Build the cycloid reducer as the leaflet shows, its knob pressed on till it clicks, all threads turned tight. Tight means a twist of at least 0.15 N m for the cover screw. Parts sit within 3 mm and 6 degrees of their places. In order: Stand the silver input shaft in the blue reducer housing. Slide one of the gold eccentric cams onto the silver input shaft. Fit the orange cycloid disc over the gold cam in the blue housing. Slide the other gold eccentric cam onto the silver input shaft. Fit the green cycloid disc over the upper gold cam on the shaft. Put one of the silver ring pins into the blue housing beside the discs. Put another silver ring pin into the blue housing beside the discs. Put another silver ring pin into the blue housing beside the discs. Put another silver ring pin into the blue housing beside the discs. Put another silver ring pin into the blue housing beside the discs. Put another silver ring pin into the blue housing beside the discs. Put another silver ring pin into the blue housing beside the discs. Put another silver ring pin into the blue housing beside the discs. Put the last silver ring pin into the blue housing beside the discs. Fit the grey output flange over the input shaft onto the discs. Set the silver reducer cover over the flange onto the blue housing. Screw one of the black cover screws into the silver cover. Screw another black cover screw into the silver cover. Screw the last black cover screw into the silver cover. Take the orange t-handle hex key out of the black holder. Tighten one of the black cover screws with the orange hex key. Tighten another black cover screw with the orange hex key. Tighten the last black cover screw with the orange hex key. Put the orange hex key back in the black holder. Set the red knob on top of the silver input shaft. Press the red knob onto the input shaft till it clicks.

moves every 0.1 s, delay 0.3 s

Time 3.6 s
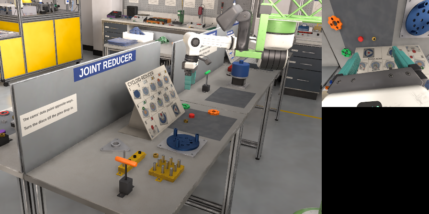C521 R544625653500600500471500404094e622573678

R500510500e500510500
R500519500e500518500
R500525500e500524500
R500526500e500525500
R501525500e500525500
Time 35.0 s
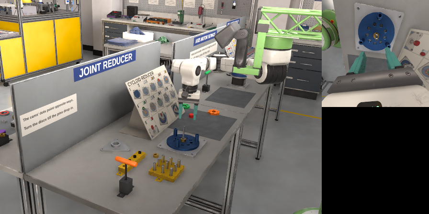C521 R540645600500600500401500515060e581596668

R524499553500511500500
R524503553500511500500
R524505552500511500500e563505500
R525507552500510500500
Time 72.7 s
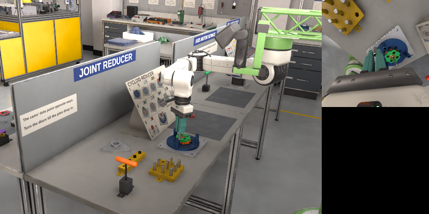C521 R531650569500600500445500583010e551591647

R511513515
R504511506
R500506501
R500502500
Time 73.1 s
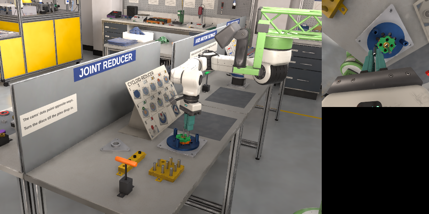C521 R541653582500600500445500583010e565592660

hold
hold
hold
R500503500
R499507500
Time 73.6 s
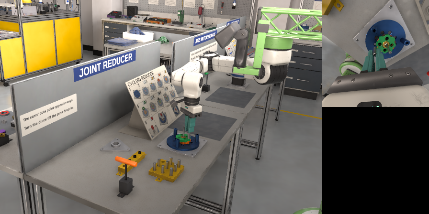C521 R541656583500600500445500583010e567594661

R499510500
R500511500
R501511500
R500510500
R500510501
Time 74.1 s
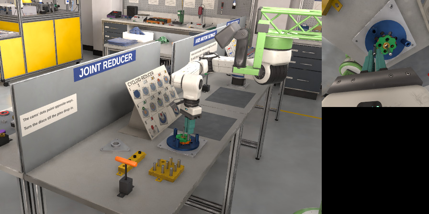C521 R541658583500600500445500583010e567595661

R500510500
R500509500
R500508500
hold
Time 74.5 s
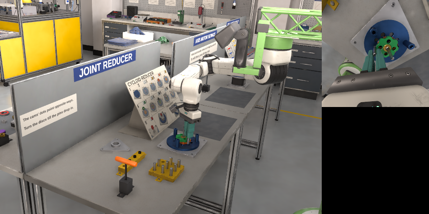C521 R541663583500600500445500583010e568598660

R500501500
R500500500
hold
hold
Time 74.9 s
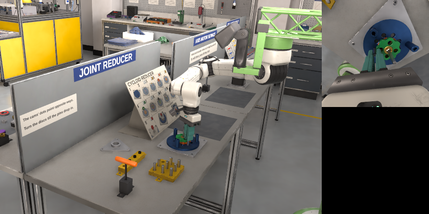C521 R541666583500600500445500583010e568600660

R500500500500500500510
R500499500500500500507
hold
hold
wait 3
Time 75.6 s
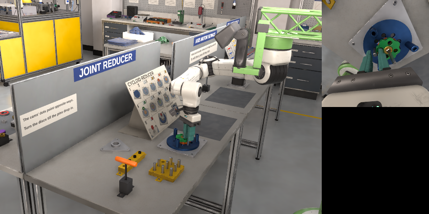C521 R541666583500600500445500583020e568600660

hold
R500492500
R500483499500500500505
R498474495500496501500
R495471487500492500500
